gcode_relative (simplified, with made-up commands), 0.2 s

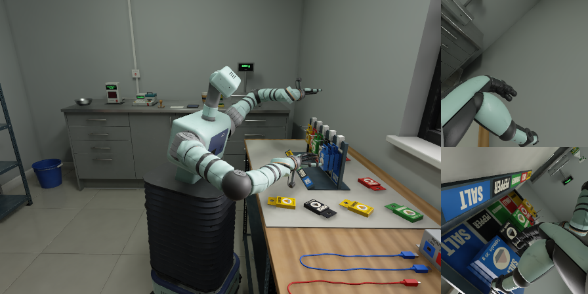R 577 72 120, 91 41 1, -41 91 2, 65, tips 13 0 104, 18 78 105, 3 78 105. L 501 521 359, 90 42 10, 39 -90 18, 66, tips 13 0 104, 18 -78 105, 4 -78 105. Base. Camera 650 -1030 538, -41 85 -33, 90 43 0

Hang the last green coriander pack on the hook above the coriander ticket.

T1 G91 G1 X-7.1 Y-23.4 Z18.2 A0.0 B0.0 C0.0 S65.4
T2 G91 G1 X0.0 Y0.0 Z0.0 A0.0 B0.0 C0.0 S66.1
